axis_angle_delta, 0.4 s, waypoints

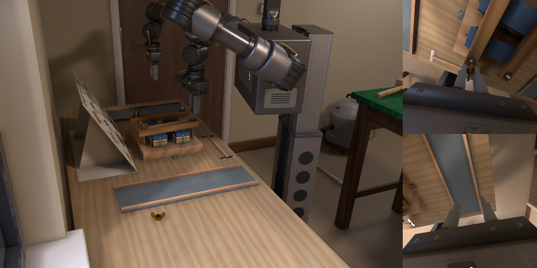R 478 -340 163, 0 1 -100, 21 -98 -1, 44. L 335 69 149, 0 1 -100, 42 -91 -1, 16. Base. Camera 495 1386 661, -13 -90 -42, -99 13 2

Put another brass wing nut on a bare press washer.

right position: 0.0 0.1 0.0
left position: -0.2 -0.4 -0.7; rotation: -0.65 0.06 -0.76 0.5; gripper: 0.0
base: 0.0 0.0 0.0
